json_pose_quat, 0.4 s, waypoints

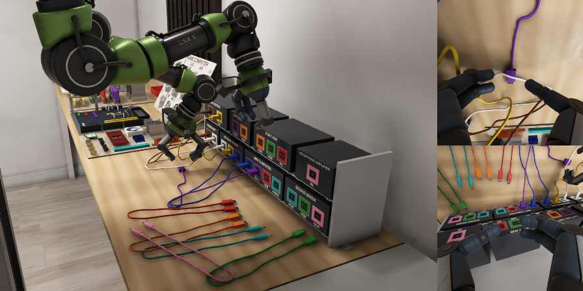R 503 -159 1016, 19 25 -95, -5 97 25, 27, tips 0 -22 129, 12 22 131, -12 22 131. L 430 146 822, 1 5 -100, -98 21 0, 45, tips 0 31 130, 12 -32 131, -12 -31 131. Base. Camera 56 -936 1305, 39 85 -36, 91 -42 0
{"right": {"position": [0.503, -0.159, 1.016], "rotation": [0.096, -0.012, 0.987, 0.126], "gripper": 0.027, "thumb": [0.000, -0.022, 0.129], "index": [0.012, 0.022, 0.131], "middle": [-0.012, 0.022, 0.131]}, "left": {"position": [0.430, 0.146, 0.822], "rotation": [0.021, -0.630, 0.776, 0.015], "gripper": 0.045, "thumb": [0.000, 0.031, 0.130], "index": [0.012, -0.032, 0.131], "middle": [-0.012, -0.031, 0.131]}, "base": [0.000, 0.000, 0.000]}

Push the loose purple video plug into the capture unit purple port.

{"right": {"position": [0.503, -0.159, 1.015], "rotation": [0.093, -0.012, 0.988, 0.121], "gripper": 0.028, "middle": [-0.012, 0.023, 0.131]}, "left": {"position": [0.425, 0.124, 0.830], "rotation": [0.021, -0.628, 0.778, 0.015], "index": [0.012, -0.030, 0.131]}}
